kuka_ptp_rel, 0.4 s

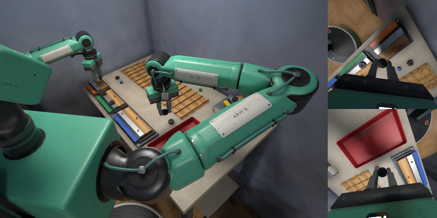R joints 108 53 -96 132 -76 90 -134, 415 -203 125, 0 -1 -100, -52 86 0, 26. L joints 93 38 -86 88 92 -96 138, 655 216 100, 0 0 -100, 100 -2 0, 26. Torso joints 549. Base. Camera -114 -359 652, 70 21 -68, 21 -97 -9

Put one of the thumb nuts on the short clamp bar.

R: PTP_REL {A1 -2.51, A2 -15.52, A3 4.35, A4 1.76, A5 0.33, A6 -2.01, A7 -24.06}
R: GRIP(17.2)
L: PTP_REL {A1 0.29, A2 3.47, A3 -0.02, A4 1.57, A5 0.34, A6 -0.18, A7 21.06}
L: GRIP(16.7)
